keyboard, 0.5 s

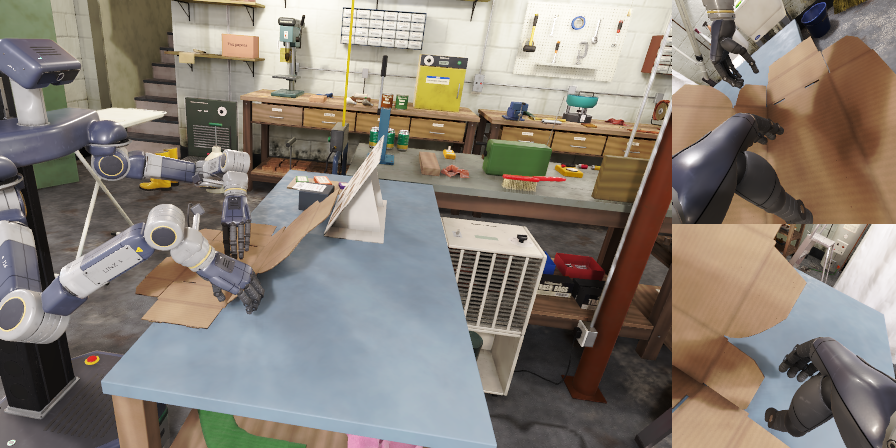R -178 526 811, -1 95 31, 100 1 1, 50, tips 15 15 124, 21 79 125, 4 79 125, -12 80 122, -28 82 109. L -249 537 1081, 4 100 0, -16 1 99, 96, tips 15 12 123, 21 -105 124, 4 -107 125, -13 -107 122, -28 -104 102. Base. Camera 575, 3 38 92, 100 -7 0

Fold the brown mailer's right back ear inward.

R> a1 f7 w29 k12 e2 l2 L> d8 f19 w4 e12
